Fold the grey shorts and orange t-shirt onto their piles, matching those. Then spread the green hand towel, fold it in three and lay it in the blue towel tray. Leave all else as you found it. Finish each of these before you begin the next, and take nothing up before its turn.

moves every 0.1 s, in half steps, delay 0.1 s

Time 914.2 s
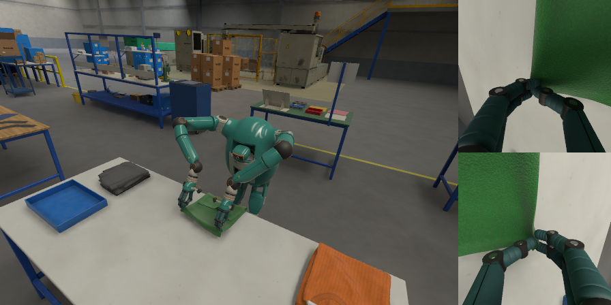C527 R445716493471584453457445428000t500494642i512507645m488508645e429622571 L499716458472584453544555571000t500502641i512500642m488490647e571617485

R505488509481498511500 L505490509482498513500
R505488509481500511500m500479489 L505490509481500511500e509508495
R506490510481500511500 L505490509481500511500e505508497
R507490512481500511500 L506488510481500511500
R506488510481500511500e497510502 L506488510479500512500
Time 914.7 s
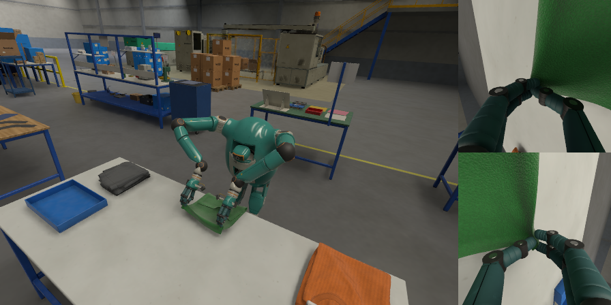C527 R446712496463570439464429439000t500494642i512507645m488507646e426625573 L500712460464571439536571561000t500502641i512500642m488490647e574619483

R507492512481500511500e497514499 L506492510481500511500
R507492512481500511500e497518499 L506492510481500511500
R506490513481500511500 L506490510481500511500
R507492512481498511500 L507494512481500511500
R508494514481498511500 L507494512481502511500
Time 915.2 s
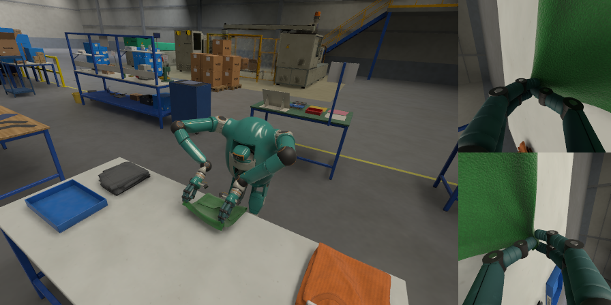C527 R448709499457554428473416453000t500494641i512507645m488507646e425630573 L502709463457554428528584546000t500502641i512500642m488490647e575625482

R508494514481496511500 L508492514481502511500e496520498
R509494515481496511500 L508492514481504511500e495520499
R509494515481496511500 L508494514481504511500e495522499
R508494514483496510500 L509496511483502510500
R507494512485496509500 L508496509485502509500
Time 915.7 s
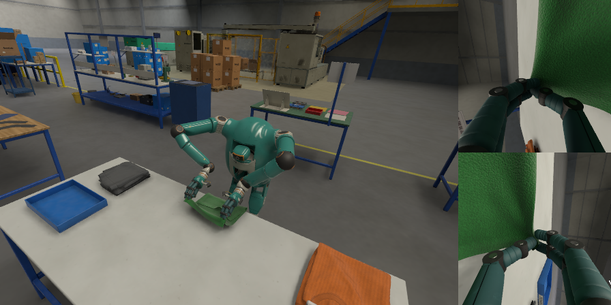C527 R451707502456537418483407468000t500494641i512507645m488508646e425636573 L504707466450536422520593530000t500502641i512500642m488490647e574631482

R504498511488498507500e504514495 L505498509488502507500
R505500509491498505500 L504498507491502505500
R502498503495500503500 L502498503495502503500
hold
R500500500
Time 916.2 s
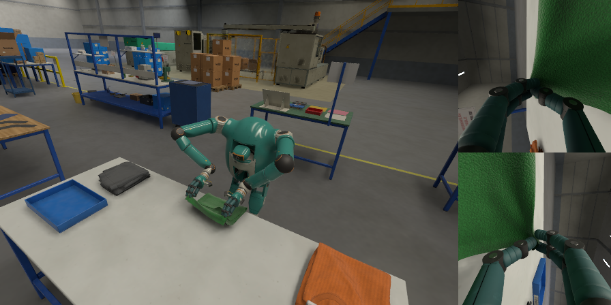C527 R452706504455529415487404474000t500494641i512507645m488508646e426639572 L504706467447529420516596524000t500502641i512500642m488490647e574634481

hold
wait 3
B494500500
B481500500
B465500500
B453500500
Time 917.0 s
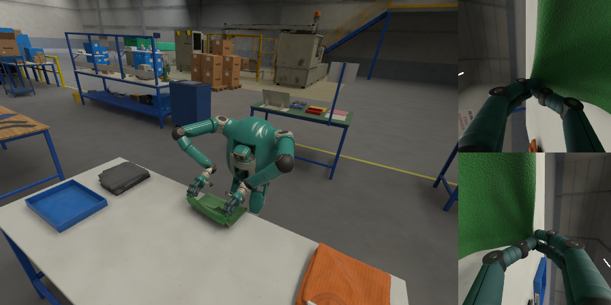C527 R455707510455529416487404474000t500494641i512507645m488508646e429639579 L508707473447529421517596524000t500502641i512500642m488490647e577634488

B447500500
B447500501
B455500501
B468500500
B484500500
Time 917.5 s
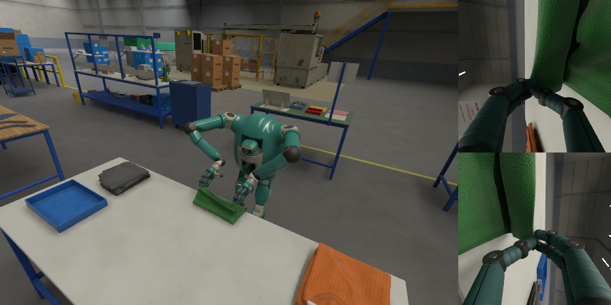C527 R469706533455529415487404474000t500494641i512507645m488508646e442639600 L522706496447528420516596523000t500502641i512500642m488490647e591634510

hold
hold
hold
hold
hold
